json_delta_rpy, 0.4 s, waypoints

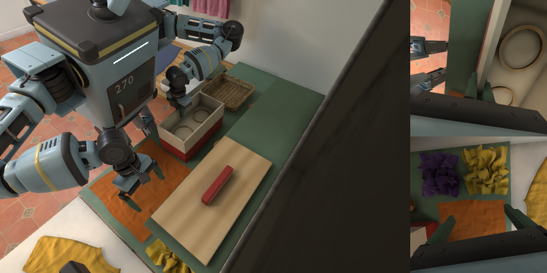R 418 -311 205, 31 2 -95, 6 -100 0, 110. L 241 95 114, 0 -1 -100, 100 -10 0, 8. Base. Camera 701 -460 817, -32 55 -78, 86 51 1

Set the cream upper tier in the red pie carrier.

{"right": {"position": {"x": -0.1, "y": -0.1, "z": 0.0}}, "left": {"position": {"x": -0.2, "y": -0.6, "z": -2.0}, "grip": 0.33}}
